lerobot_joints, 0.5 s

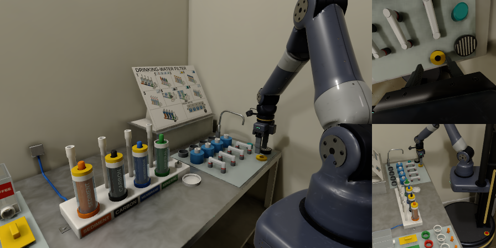R joints 27 40 96 0 44 -44, 439 -191 54, 0 0 -100, 29 -96 0, 60. Torso joints 453. Base. Camera -82 498 418, 82 -49 -31, -51 -86 1
{"j1.pos": 26.7, "j2.pos": 40.3, "j3.pos": 95.7, "j4.pos": 0.1, "j5.pos": 44.1, "j6.pos": -43.8, "grip.pos": 54, "t1.pos": 452.6, "forward.pos": 0.0, "left.pos": 0.0, "turn_left.pos": 0.0}

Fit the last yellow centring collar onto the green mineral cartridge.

{"j1.pos": 28.1, "j2.pos": 42.3, "j3.pos": 95.0, "j4.pos": -0.4, "j5.pos": 42.7, "j6.pos": -44.8, "grip.pos": 54, "t1.pos": 452.7, "forward.pos": 0.0, "left.pos": 0.0, "turn_left.pos": 0.0}
